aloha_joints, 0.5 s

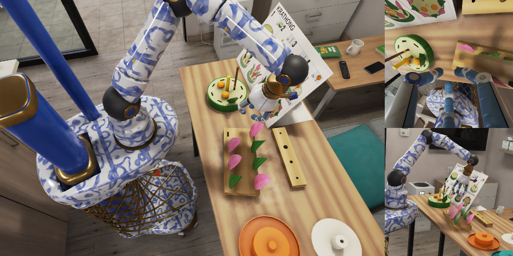R joints -12 40 -65 100 44 84 77, 430 -173 155, -6 31 -95, -80 -58 -14, 26, tips 0 -21 147, 18 11 147, -18 10 147. Torso joints 571. Base. Camera 55 -512 795, 23 49 -84, 88 -48 -4
[-0.214, 0.705, -1.131, 1.743, 0.777, 1.469, 1.343, 0.18, 0.000, -0.021, 0.147, 0.018, 0.011, 0.147, -0.018, 0.010, 0.147, 0.571, 0.000, 0.000, 0.000]

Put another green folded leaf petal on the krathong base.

[-0.031, 0.965, -1.255, 1.504, 0.802, 1.603, 1.984, 0.18, 0.000, -0.021, 0.147, 0.018, 0.011, 0.147, -0.018, 0.010, 0.147, 0.571, 0.000, 0.000, 0.000]
